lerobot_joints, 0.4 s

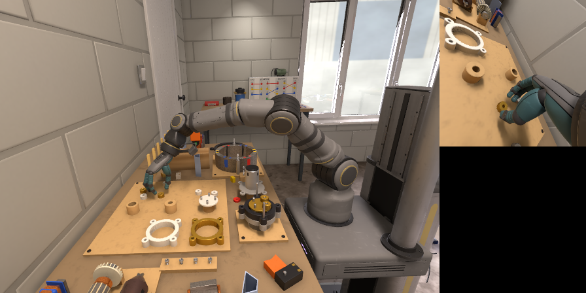R joints -19 40 -45 75 65 61 -74, 610 -7 32, 0 0 -100, 82 57 0, 28, tips 12 19 104, 20 59 105, 5 59 105. Torso joints 427. Base. Camera 418 614 383, -1 -94 -33, -100 2 -3
{"j1.pos": -19.3, "j2.pos": 40.3, "j3.pos": -45.0, "j4.pos": 74.7, "j5.pos": 64.6, "j6.pos": 61.1, "j7.pos": -73.9, "grip.pos": 35, "thumb_x.pos": 12.3, "thumb_y.pos": 18.8, "thumb_z.pos": 104.5, "index_x.pos": 19.7, "index_y.pos": 59.4, "index_z.pos": 105.4, "middle_x.pos": 5.3, "middle_y.pos": 59.5, "middle_z.pos": 105.2, "t1.pos": 426.7, "forward.pos": 0.0, "left.pos": 0.0, "turn_left.pos": 0.0}

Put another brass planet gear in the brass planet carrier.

{"j1.pos": -19.3, "j2.pos": 40.8, "j3.pos": -44.1, "j4.pos": 76.5, "j5.pos": 65.6, "j6.pos": 59.4, "j7.pos": -75.6, "grip.pos": 29, "thumb_x.pos": 12.7, "thumb_y.pos": 21.4, "thumb_z.pos": 104.4, "index_x.pos": 19.7, "index_y.pos": 58.1, "index_z.pos": 105.4, "middle_x.pos": 5.3, "middle_y.pos": 57.5, "middle_z.pos": 104.7, "t1.pos": 426.7, "forward.pos": 0.0, "left.pos": 0.0, "turn_left.pos": 0.0}
